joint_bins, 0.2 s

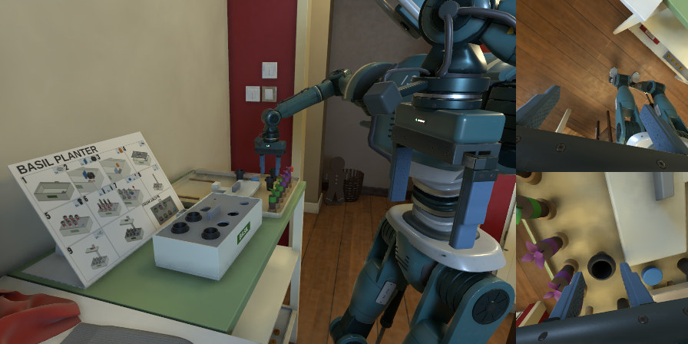R joints 50 100 -73 109 89 -66 -53, 300 -509 83, 0 1 -100, 89 -45 0, 49. L joints 99 91 -69 138 113 -109 51, 253 330 293, 0 -1 -100, 0 -100 1, 110. Torso joints 472. Base. Camera 490 643 447, -12 -95 -30, -99 12 0

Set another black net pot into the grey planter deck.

125 125 125 126 125 132 128 113 128 128 128 128 128 128 128 255 128 128 128 128
